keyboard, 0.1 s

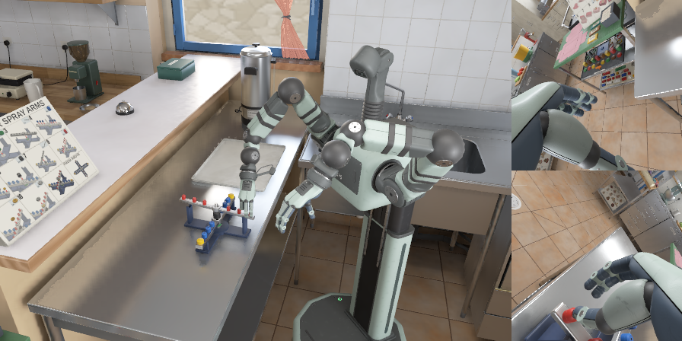R -21 883 1277, 0 100 0, -15 0 -99, 21, tips 14 23 105, 20 56 105, 5 56 105, -8 34 55. L 103 650 903, 0 100 0, 90 0 43, 81, tips 13 10 103, 18 -89 104, 3 -89 105, -11 -90 102. Base. Camera 1005, 0 49 87, 100 0 0

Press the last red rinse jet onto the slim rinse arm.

R> x1
